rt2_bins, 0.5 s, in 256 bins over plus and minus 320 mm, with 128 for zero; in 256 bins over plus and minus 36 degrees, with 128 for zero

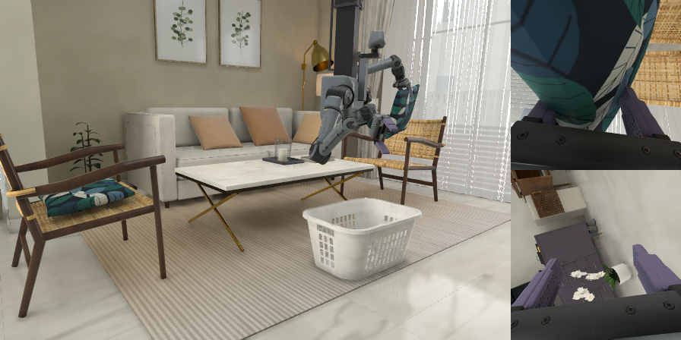R 397 -700 684, 55 -70 -46, -28 36 -89, 94. L 231 817 896, 32 45 -84, -82 58 -1, 69. Base. Camera 656 -2146 815, -50 85 -18, 86 51 1

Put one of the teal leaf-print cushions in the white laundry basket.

0 128 128 128 128 128 128 0 128 128 128 128 128 128 90 112 74 120
